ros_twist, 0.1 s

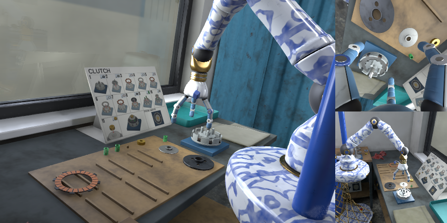R 545 81 135, 2 -1 -100, 82 57 1, 129, tips 0 -73 146, 63 36 147, -62 36 147. Base. Camera -345 534 426, 90 -36 -27, -33 -93 13

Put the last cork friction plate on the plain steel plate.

twist: {linear: {x: -0.126, y: 0.257, z: -0.031}, angular: {x: 0.00, y: 0.00, z: 0.00}}
gripper: {position: 0.129}
thumb: {thumb_x: 0.000, thumb_y: 0.000, thumb_z: 0.000}
index: {index_x: 0.000, index_y: 0.000, index_z: 0.000}
middle: {middle_x: 0.000, middle_y: 0.000, middle_z: 0.000}
cmd_vel: {linear: {x: 0.000, y: 0.000}, angular: {z: 0.00}}
